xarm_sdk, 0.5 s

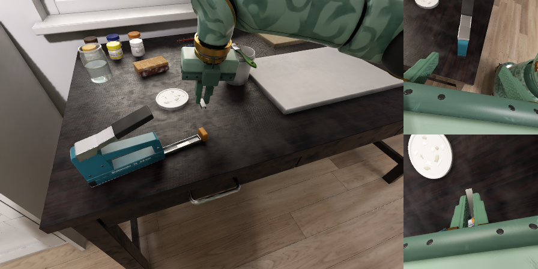R 658 -157 819, 20 7 -98, -18 -98 -11, 10. L 513 200 907, 11 -76 -64, -99 -11 -4, 110. Camera 277 -26 1107, 66 -22 -72, -32 -95 0
right.set_servo_cartesian([658.0, -157.0, 818.7, -173.8, -10.4, -11.5])
right.set_gripper_position(81)
left.set_servo_cartesian([512.9, 200.0, 906.7, -176.6, -49.8, -86.5])
left.set_gripper_position(850)

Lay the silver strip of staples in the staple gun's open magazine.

right.set_servo_cartesian([644.3, -142.9, 818.5, -179.5, -14.5, 32.0])
right.set_gripper_position(3)
left.set_servo_cartesian([512.9, 199.8, 906.7, -176.6, -49.8, -86.5])
